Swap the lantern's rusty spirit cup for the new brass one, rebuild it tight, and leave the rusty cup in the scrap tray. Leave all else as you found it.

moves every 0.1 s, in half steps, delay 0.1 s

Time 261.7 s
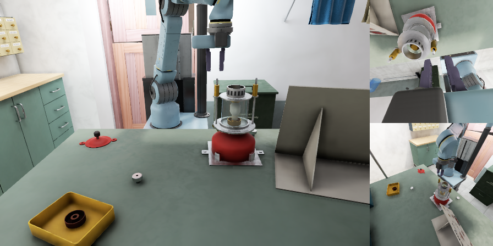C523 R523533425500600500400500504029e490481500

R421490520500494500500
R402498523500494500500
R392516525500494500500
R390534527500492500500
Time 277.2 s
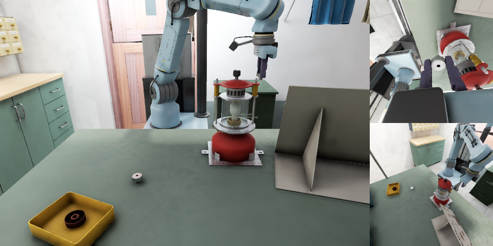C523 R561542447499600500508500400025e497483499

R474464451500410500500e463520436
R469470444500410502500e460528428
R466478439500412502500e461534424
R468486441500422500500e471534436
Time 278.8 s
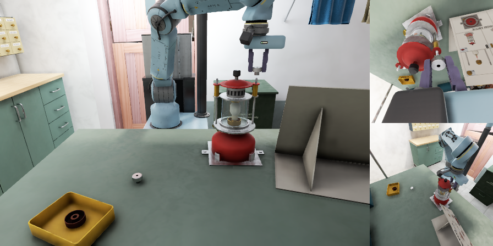C523 R548536424500600500596500473025e483494473

R500520500
R502518500
R500510502
hold
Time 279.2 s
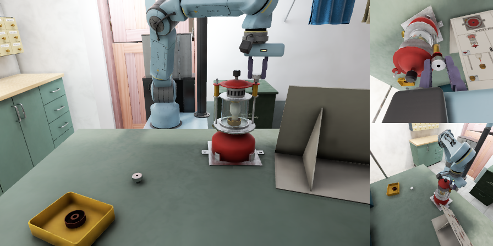C523 R548540424500600500596500473025e482494473

hold
R501504504500532500500
R503504507500564500500
R505504507500582500500
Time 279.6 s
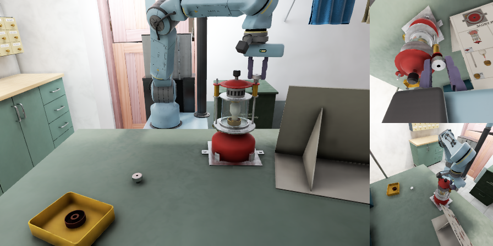C523 R548540424500600500590500457025e483494473

R507504507500594500500e508494510
R509504506500598498500
R509504504500602498500
R510504502500600498500
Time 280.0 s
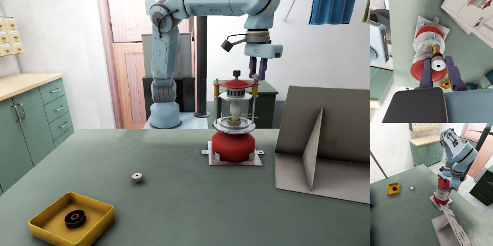C523 R550540426500600500541500409025e485492476

R510504500500602500500
R510504500500604500500
R511502498500604498500
R509502496500602498500e514502502
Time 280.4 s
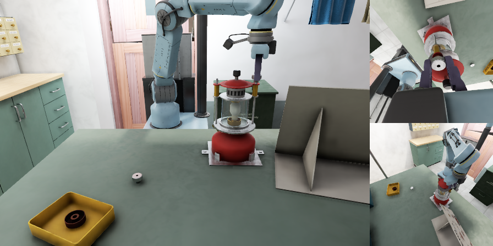C523 R553540426500600500466500406025e489491478

R507502493500602500500e514504500
R506502491500604500500e518502503
R504502491500608498500e515502505
R502502490500610498500
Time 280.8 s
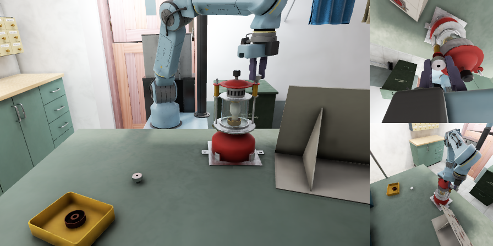C523 R554540424500600500409500458025e493491479

R500502490500606498500
R498502489500608498500
R496502489500608498500
R494502491500608498500
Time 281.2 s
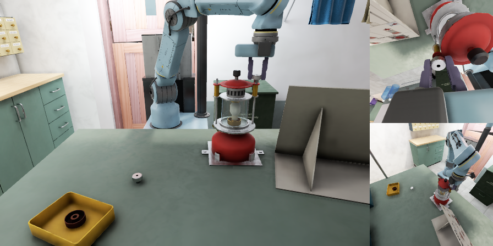C523 R554540421499600500407499536025e497492480

R491502492500608498500
R491502494498606498500
R489502496498606498500
R488502498498606498500e498492510
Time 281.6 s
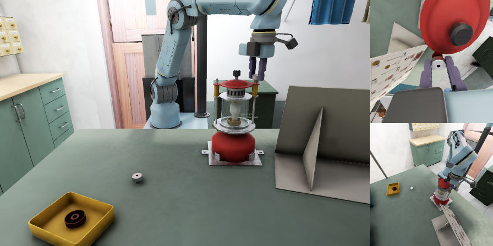C523 R552540420499600500462500592025e499492482

R488502500498608498500
R489502502498606498500
R489502504500606498500
R491502504500600498500
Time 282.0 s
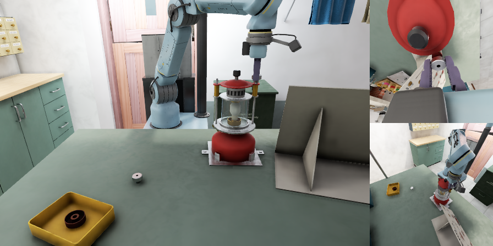C523 R550540420500600500540500592025e499490485

R493502505500588498500
R495502505500570500500
R496502501500540500500
R498502500
